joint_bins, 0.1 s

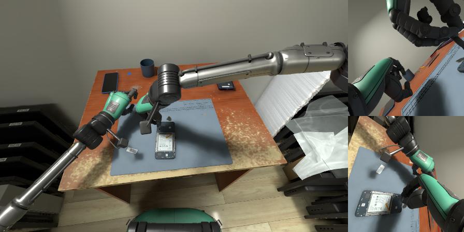R joints 104 21 -108 108 67 -52 26, 438 65 845, 10 -23 -97, 40 90 -17, 0, tips 15 36 125, 21 47 122, 4 52 123, -9 33 67, -19 34 62. L joints 4 39 -20 109 -20 -3 45, 555 162 822, 74 -24 -63, -53 37 -76, 11, tips 17 -29 106, 18 -65 108, 7 -44 74, -10 -40 66, -21 -39 60. Torso joints 217. Base. Head 0 44. Camera 148 0 1259, 60 0 -80, 0 -100 0

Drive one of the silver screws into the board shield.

127 125 129 127 123 121 144 0 128 128 128 128 128 128 128 128 128 128 128 128 128 128 128 128 128 128 128 128 128 128 30 128 128 128 128 128 128 128 128 128 128 128 128 128 128 128 128 128 128 128 128 128
